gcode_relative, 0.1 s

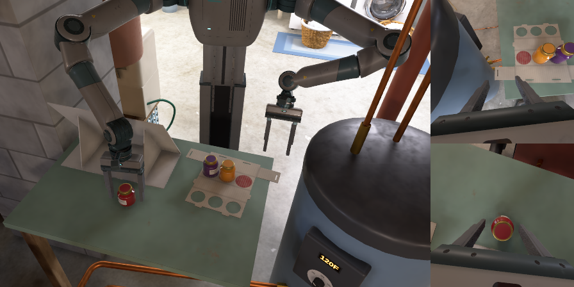R 684 -313 30, 14 -1 -99, -7 -100 0, 96. L 480 213 92, 46 -9 -88, -18 -98 1, 74. Base. Camera 1425 -8 951, -75 -1 -67, -4 100 3

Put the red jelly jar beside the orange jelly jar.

T1 G91 G1 X0.0 Y0.0 Z0.0 A0.0 B0.0 C0.0 S56.0
